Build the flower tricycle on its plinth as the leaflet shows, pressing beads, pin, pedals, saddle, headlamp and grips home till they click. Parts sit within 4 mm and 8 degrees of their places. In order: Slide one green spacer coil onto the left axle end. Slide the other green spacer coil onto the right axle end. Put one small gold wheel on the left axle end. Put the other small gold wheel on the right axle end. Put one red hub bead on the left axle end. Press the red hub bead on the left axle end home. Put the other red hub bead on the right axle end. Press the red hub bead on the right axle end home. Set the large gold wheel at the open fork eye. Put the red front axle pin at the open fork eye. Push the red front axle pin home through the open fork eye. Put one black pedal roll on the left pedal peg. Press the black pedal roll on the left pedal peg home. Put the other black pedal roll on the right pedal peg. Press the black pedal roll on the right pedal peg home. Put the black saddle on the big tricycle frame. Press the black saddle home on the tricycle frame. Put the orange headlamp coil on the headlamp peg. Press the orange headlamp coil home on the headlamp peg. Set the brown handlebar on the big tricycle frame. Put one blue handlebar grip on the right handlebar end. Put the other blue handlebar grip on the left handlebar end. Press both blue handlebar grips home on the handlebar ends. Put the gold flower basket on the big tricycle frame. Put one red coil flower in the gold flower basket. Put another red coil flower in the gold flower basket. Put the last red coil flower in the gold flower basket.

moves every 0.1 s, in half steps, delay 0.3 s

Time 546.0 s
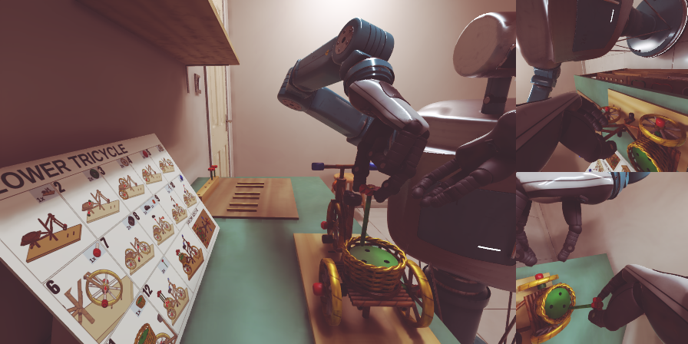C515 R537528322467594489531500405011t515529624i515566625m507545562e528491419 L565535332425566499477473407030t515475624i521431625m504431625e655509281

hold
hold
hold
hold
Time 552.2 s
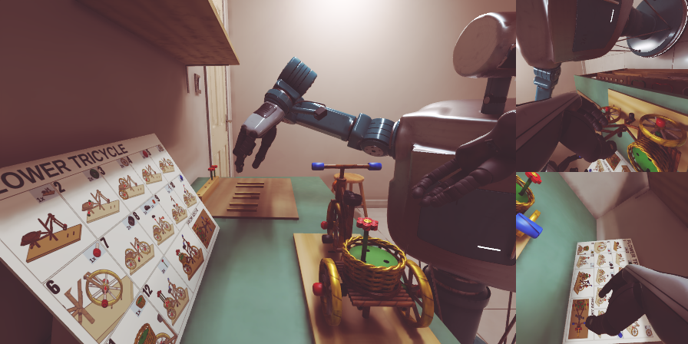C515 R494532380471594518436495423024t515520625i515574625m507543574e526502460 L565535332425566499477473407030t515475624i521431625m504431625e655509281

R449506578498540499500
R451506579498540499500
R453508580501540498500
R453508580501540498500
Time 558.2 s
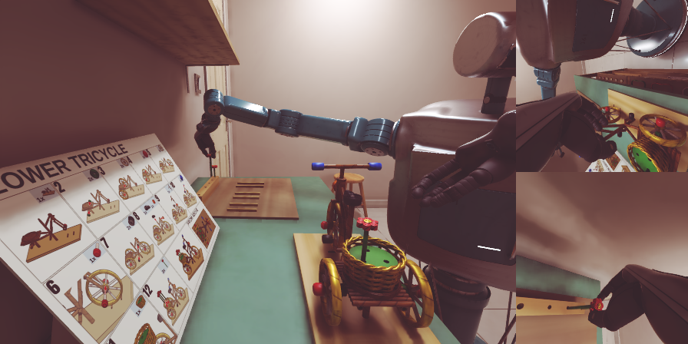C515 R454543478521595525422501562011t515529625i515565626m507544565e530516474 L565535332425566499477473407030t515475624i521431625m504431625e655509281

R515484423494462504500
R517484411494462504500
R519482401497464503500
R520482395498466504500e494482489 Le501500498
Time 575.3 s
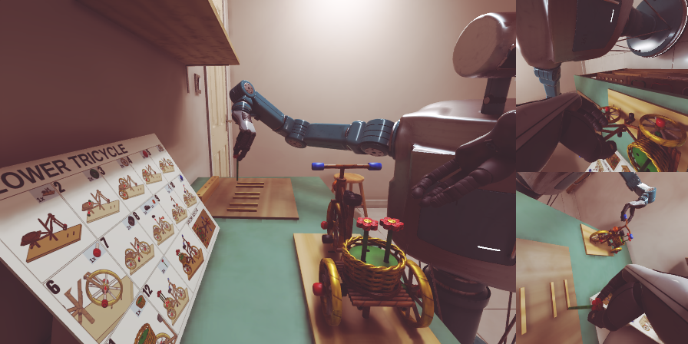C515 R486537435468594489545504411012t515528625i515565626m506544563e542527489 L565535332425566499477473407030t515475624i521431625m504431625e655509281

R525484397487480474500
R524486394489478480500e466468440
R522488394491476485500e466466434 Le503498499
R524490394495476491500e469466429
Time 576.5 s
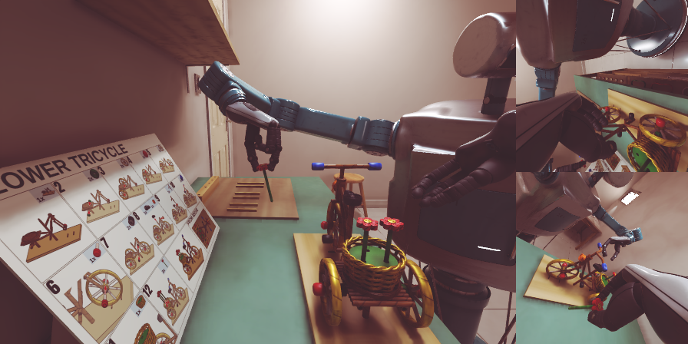C515 R505531367503597477585485450012t515528625i515565626m506544563e521506441 L565535332425566499477473407030t515475624i521431625m504431625e656508281

R569488417498468514500
R573484421495470511500
R577480427491472509500e518482440
R578482435489476506500e521482450
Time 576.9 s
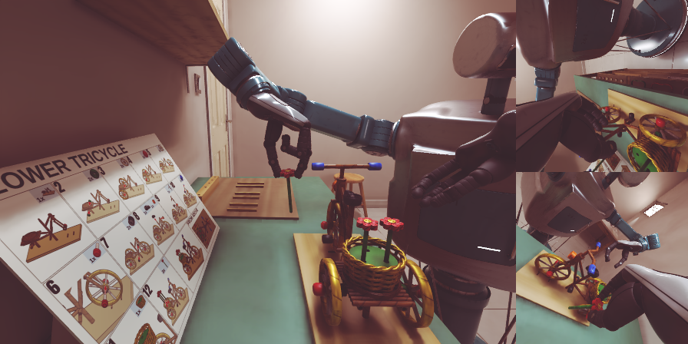C515 R516529351498598479595495469012t516528625i515565626m506545563e522502427 L565535332425566499477473407030t515475624i521431625m504431625e655508281

R578486441485480504500e516488465
R565500453486484502500e508498477
R546518466489488499500
R527528479494494499500
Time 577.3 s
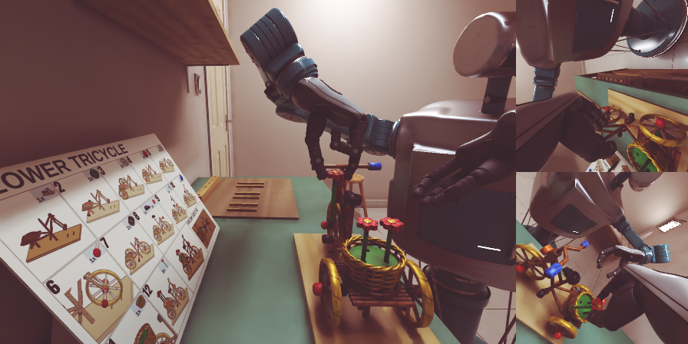C515 R532525336497596472599500488012t516528625i515565626m506545563e526498414 L565535332425566499477473407030t515475624i521431625m504431625e656508281

R510528492
R503522499
hold
R500502500500498500500
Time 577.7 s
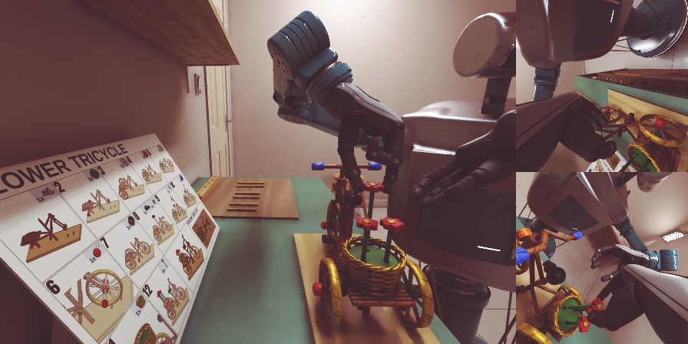C515 R541529329498594466600500495012t516528625i515565626m506545563e527500410 L565535332425566499477473407030t515475624i521431625m504431625e656508281

hold
hold
hold
hold
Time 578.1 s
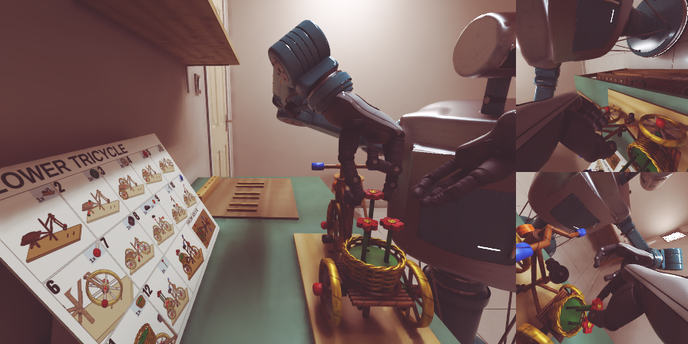C515 R541531329498594466600500496012t516528625i515565626m506545563e526501410 L565535332425566499477473407030t515475624i521431625m504431625e656508281

hold
R500502500
R500504500499500502500
R500508500
R502508501
R502510501
R500508500
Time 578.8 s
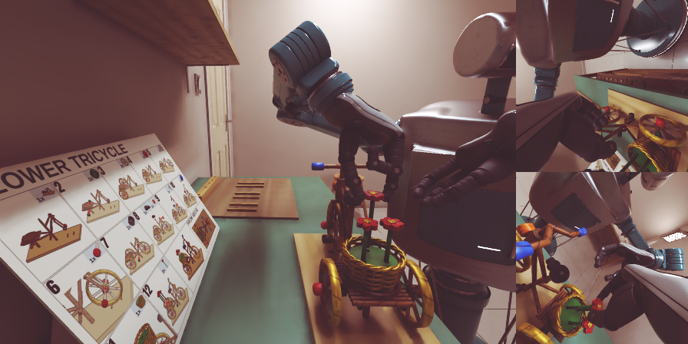C515 R541531329498594465600501496012t516528625i515565626m506545563e526501410 L565535332425566499477473407030t515475624i521431625m504431625e656508281

R500508500
hold
R500502500
hold
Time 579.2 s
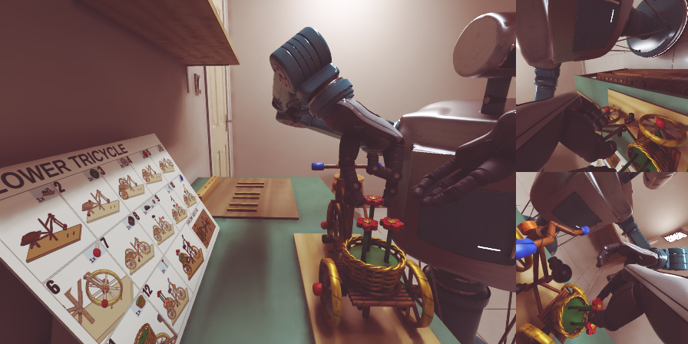C515 R541533329498594465600501496012t516528625i515565626m506545563e526502411 L565535332425566499477473407030t515475624i521431625m504431625e656508281

hold
R500506500
R500512500
R500520500
R500522500e498504505
R500518500
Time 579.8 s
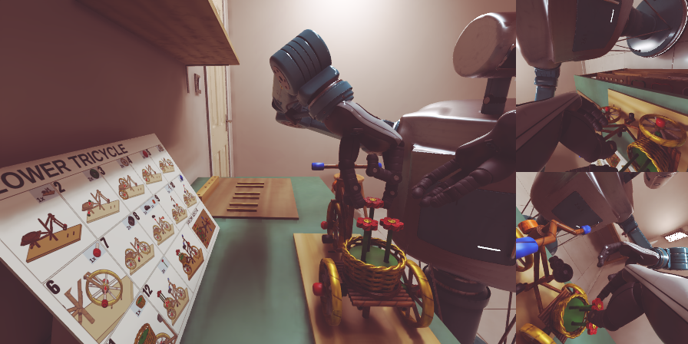C515 R541534329498594465600501496012t516528625i515565626m506545563e525503411 L565535332425566499477473407030t515475624i521431625m504431625e656508281

R500510500t500509497
hold
hold
hold
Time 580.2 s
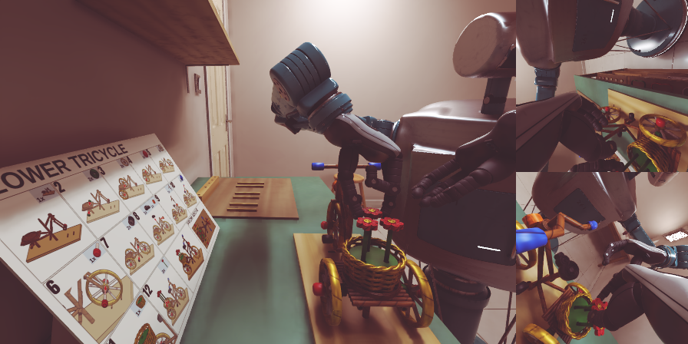C515 R541538329498594465600501496012t516528625i515565626m506545563e525503412 L565535332425566499477473407030t515475624i521431625m504431625e656508281

hold
Rt501506499i501493498
Rt500502500i500498500
Rt500499500i500501500
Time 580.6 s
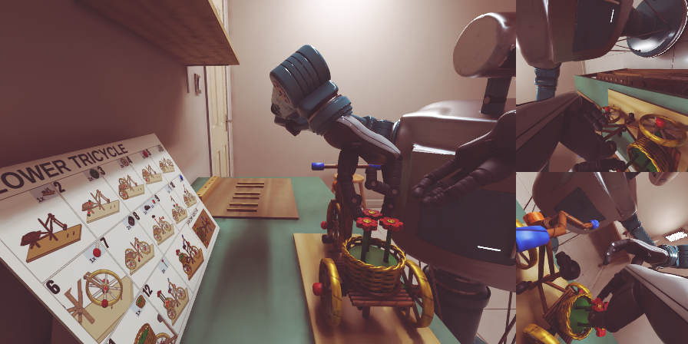C515 R541539329498594465600501496012t515528624i515565626m506545563e525504412 L565535332425566499477473407030t515475624i521431625m504431625e656508281

Rt500499500i500502500
Rt500498500i500502500
Rt500498500i500502500
Rt500494500i500507500m500500502
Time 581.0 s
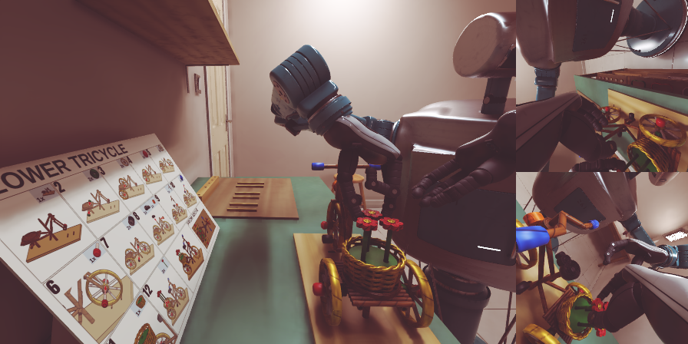C515 R541539329498594465600501496015t515526624i515566626m506545563e525504412 L565535332425566499477473407030t515475624i521431625m504431625e656508281

Rt500496500i500505500m500498504
Rt500498500i500503499m500500506
Rm500500506
Rm500500506
Rm500499504
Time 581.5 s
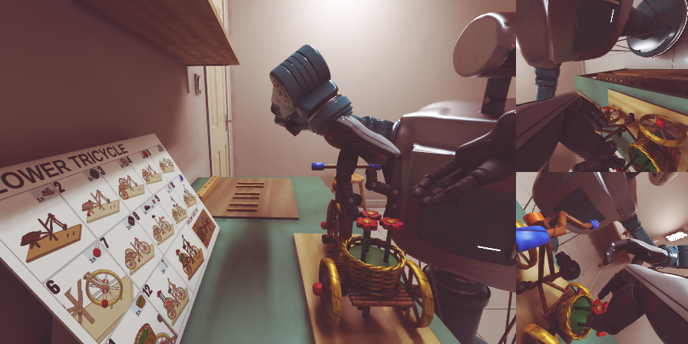C515 R541539329498594465600501496022t515522624i515572626m506545565e525504412 L565535332425566499477473407030t515475624i521431625m504431625e656508281

Rm500499504 L501500498
R500496500m500500502 L504496495
R499488502 L509492491
R500476504 L515482481
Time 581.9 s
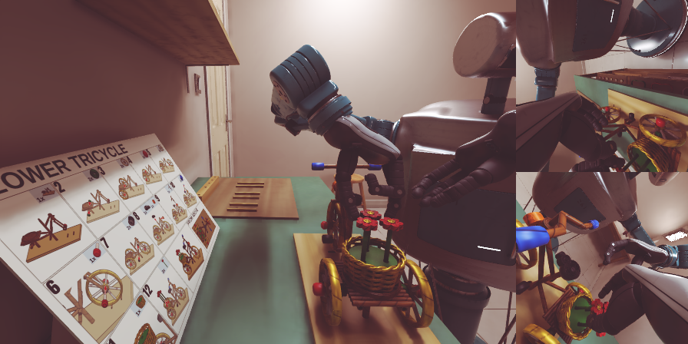C515 R541539329498594465600501496021t515522624i515572625m506544572e525504412 L565535332425566499477473407030t515475624i521431625m504431625e656508281

R502464505 L524476471
R502450505 L529470465
R500438504e512468497 L531468461
R498426504 L529468465
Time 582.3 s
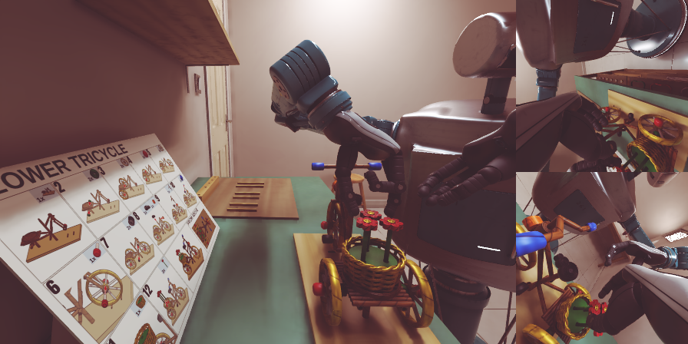C515 R541536329498594465600501496021t515522624i515572625m506544574e525503412 L567533330425566499477473407030t515475624i521431625m504431625e658508280

R501418503 L525472470
R502422501 L516482479
R501434498 L510490487
R500454500 L505494494
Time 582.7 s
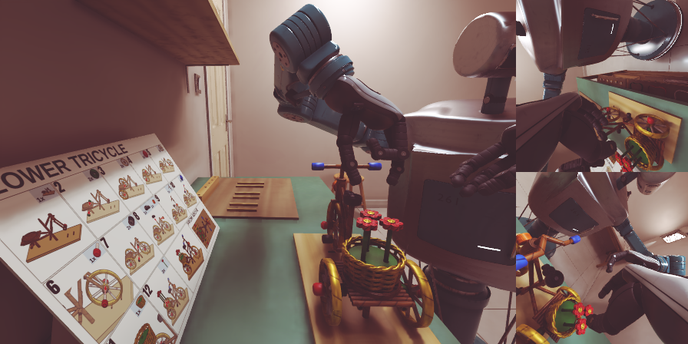C515 R541521331498594465600501496021t515522624i515572625m506544574e529495410 L574526322424565499477473407030t515475624i521431625m504431625e666507278

R500472500e514480493
R500486500
hold
hold
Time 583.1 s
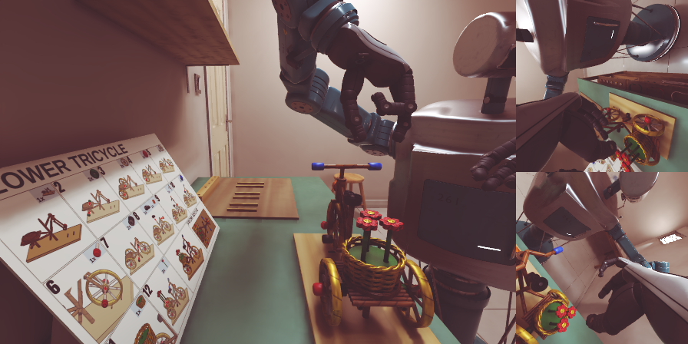C515 R541509331498594465600501496021t515522624i515572625m506544574e533490406 L576524319425566499477473407030t515475624i521431625m504431625e667507278

hold
hold
hold
hold
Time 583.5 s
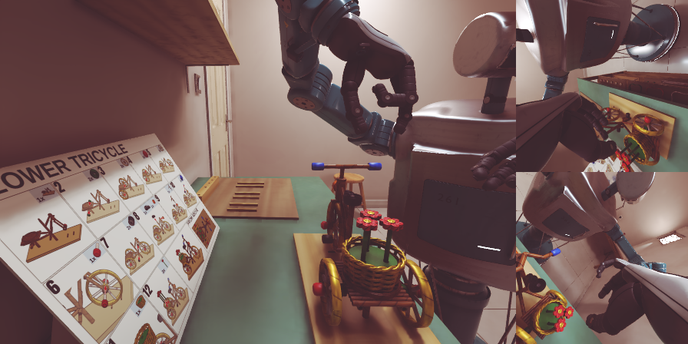C515 R541508331498594465600501496021t515522624i515572625m506544574e533490406 L576524319425566499477473407030t515475624i521431625m504431625e667507278

hold
hold
hold
hold
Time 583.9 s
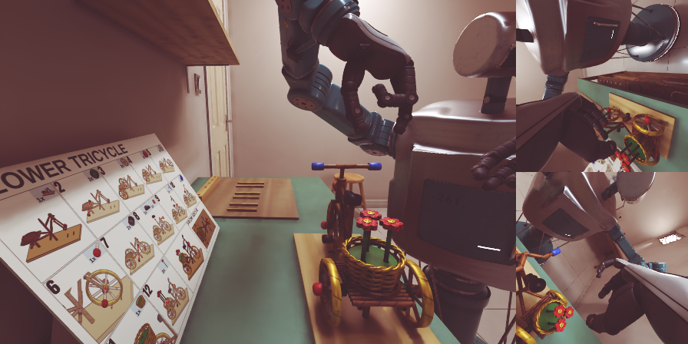C515 R541508331498594465600501496021t515522624i515572625m506544574e533490406 L576524319425566499477473407030t515475624i521431625m504431625e667507278

hold
hold
hold
hold
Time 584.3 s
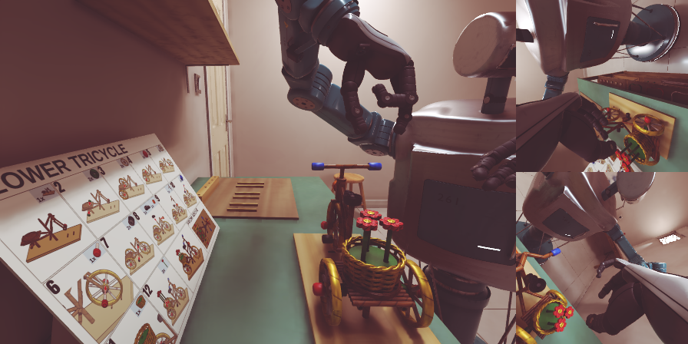C515 R541508331498594465600501496021t515522624i515572625m506544574e533490406 L576524319425566499477473407030t515475624i521431625m504431625e667507278

done
